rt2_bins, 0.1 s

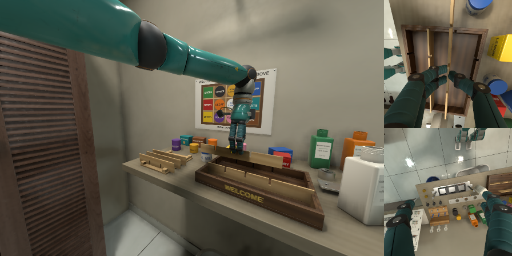R 476 -305 427, 0 0 -100, 0 100 0, 126, tips 0 -75 146, 12 74 147, -12 74 147. L 592 207 89, -10 0 -99, 99 9 -10, 0, tips 0 8 144, 12 -7 146, -12 -7 146. Base. Head 40 8. Camera 178 60 218, 76 64 -14, 64 -77 0

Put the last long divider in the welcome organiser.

0 128 128 128 128 128 128 0 128 128 128 128 128 128 128 128 128 131 116 128 127 127 126 255 128 128 128 128 128 128 128 128 128 128 128 128 128 128
